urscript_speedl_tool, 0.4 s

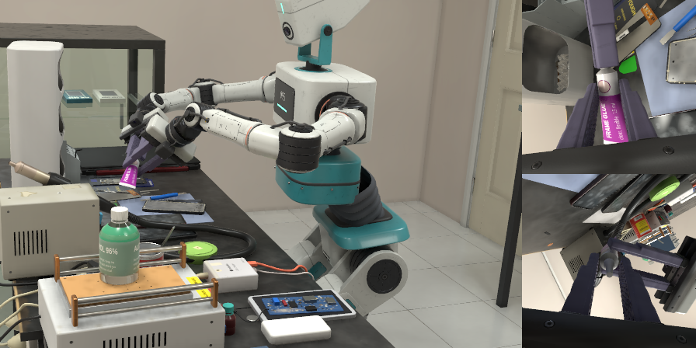R -291 506 1875, -1 34 -94, 80 -56 -22, 27. L -288 517 1832, -65 62 44, 74 63 23, 28. Base. Camera 646, 1 27 96, 100 -5 0

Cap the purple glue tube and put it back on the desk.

speedl(in_tool([-0.001, -0.002, -0.069, 0.00, -0.01, -0.02]), a=5) # right
rq_move(201) # right
speedl(in_tool([0.000, 0.000, 0.000, 0.00, 0.00, 0.00]), a=5) # left
rq_move(207) # left
set_base([0.000, 0.000, 0.000])
